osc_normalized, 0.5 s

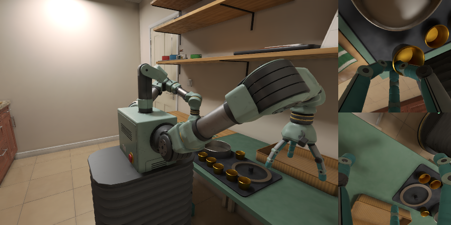R 368 -451 235, 0 0 -100, 0 100 0, 142, tips 0 -82 147, 71 41 147, -71 41 147. L 424 148 121, 0 -1 -100, 1 -100 1, 0, tips 0 8 147, 7 -4 145, -6 -5 145. Base. Camera -269 -699 546, 49 84 -24, 86 -51 1

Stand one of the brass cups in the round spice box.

[0.000, 0.000, 0.000, 0.000, 0.000, 0.000, -1.00, 0.000, 0.000, 0.000, 0.000, 0.000, 0.000, 0.000, 0.000, 0.000, 0.273, -0.238, 0.002, 0.000, 0.000, 0.000, 1.00, 0.000, 0.000, 0.000, 0.008, 0.003, 0.000, -0.006, 0.009, -0.005, 0.000, 0.000, 0.000]
